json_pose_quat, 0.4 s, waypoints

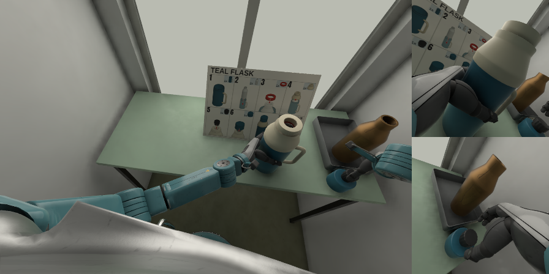R 478 -424 114, 1 0 -100, 66 -75 0, 73, tips 15 2 124, 24 90 125, 6 90 125. L 486 -149 110, 22 -93 -31, -97 -22 -1, 96, tips 16 -2 126, 22 -117 114, 5 -115 122. Camera 133 18 642, 55 14 -83, 25 -97 0
{"right": {"position": [0.478, -0.424, 0.114], "rotation": [0.001, 0.936, 0.353, 0.003], "gripper": 0.073, "thumb": [0.015, 0.002, 0.124], "index": [0.024, 0.090, 0.125], "middle": [0.006, 0.090, 0.125]}, "left": {"position": [0.486, -0.149, 0.110], "rotation": [0.364, 0.632, -0.505, 0.462], "gripper": 0.096, "thumb": [0.016, -0.002, 0.126], "index": [0.022, -0.117, 0.114], "middle": [0.005, -0.115, 0.122]}}

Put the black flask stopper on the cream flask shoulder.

{"right": {"position": [0.478, -0.425, 0.084], "gripper": 0.064, "thumb": [0.015, 0.006, 0.124], "index": [0.023, 0.088, 0.125], "middle": [0.006, 0.087, 0.125]}, "left": {"position": [0.485, -0.148, 0.106], "rotation": [0.364, 0.635, -0.503, 0.460], "gripper": 0.085, "thumb": [0.015, -0.047, 0.122], "index": [0.022, -0.105, 0.119], "middle": [0.003, -0.081, 0.125]}}
